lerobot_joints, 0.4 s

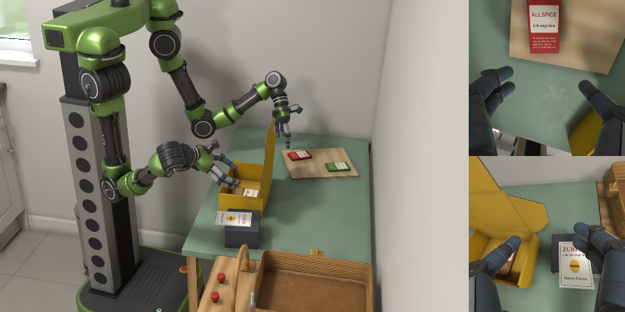R joints 22 -4 138 74 -103 70, 492 -185 1017, 77 34 -54, 34 -94 -10, 70, tips 0 -44 145, 12 43 147, -12 43 147. L joints 21 15 113 43 -108 118, 539 319 905, 10 2 -99, 50 -87 3, 86, tips 0 52 145, 12 -51 146, -12 -51 146. Torso joints 555. Base. Camera 954 -1569 1905, -27 83 -49, 95 32 1
{"right_j1.pos": 22.0, "right_j2.pos": -4.1, "right_j3.pos": 138.4, "right_j4.pos": 74.1, "right_j5.pos": -103.2, "right_j6.pos": 69.8, "right_grip.pos": 55, "right_thumb_x.pos": 0.0, "right_thumb_y.pos": -43.7, "right_thumb_z.pos": 145.5, "right_index_x.pos": 11.5, "right_index_y.pos": 43.0, "right_index_z.pos": 146.9, "right_middle_x.pos": -11.5, "right_middle_y.pos": 43.0, "right_middle_z.pos": 146.9, "left_j1.pos": 21.1, "left_j2.pos": 15.2, "left_j3.pos": 112.8, "left_j4.pos": 42.9, "left_j5.pos": -108.4, "left_j6.pos": 118.1, "left_grip.pos": 68, "left_thumb_x.pos": 0.0, "left_thumb_y.pos": 52.0, "left_thumb_z.pos": 145.2, "left_index_x.pos": 11.5, "left_index_y.pos": -51.3, "left_index_z.pos": 146.1, "left_middle_x.pos": -11.5, "left_middle_y.pos": -50.9, "left_middle_z.pos": 146.3, "t1.pos": 554.9, "forward.pos": 0.0, "left.pos": 0.0, "turn_left.pos": 0.0}

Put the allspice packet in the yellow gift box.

{"right_j1.pos": 22.1, "right_j2.pos": -4.2, "right_j3.pos": 138.5, "right_j4.pos": 74.1, "right_j5.pos": -103.2, "right_j6.pos": 69.7, "right_grip.pos": 55, "right_thumb_x.pos": 0.0, "right_thumb_y.pos": -43.7, "right_thumb_z.pos": 145.5, "right_index_x.pos": 11.5, "right_index_y.pos": 42.8, "right_index_z.pos": 146.9, "right_middle_x.pos": -11.5, "right_middle_y.pos": 42.8, "right_middle_z.pos": 146.9, "left_j1.pos": 22.5, "left_j2.pos": 25.5, "left_j3.pos": 96.3, "left_j4.pos": 40.2, "left_j5.pos": -105.9, "left_j6.pos": 120.5, "left_grip.pos": 68, "left_thumb_x.pos": 0.0, "left_thumb_y.pos": 52.5, "left_thumb_z.pos": 145.2, "left_index_x.pos": 11.5, "left_index_y.pos": -50.9, "left_index_z.pos": 146.1, "left_middle_x.pos": -11.5, "left_middle_y.pos": -50.5, "left_middle_z.pos": 146.3, "t1.pos": 554.9, "forward.pos": 0.1, "left.pos": 0.1, "turn_left.pos": 0.0}
